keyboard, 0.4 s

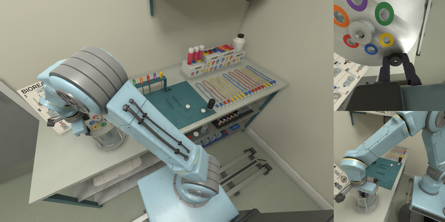R -375 522 322, 0 100 0, 51 0 -86, 24. Base. Camera 710, 0 78 63, 100 0 0

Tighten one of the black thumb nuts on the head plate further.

> z12
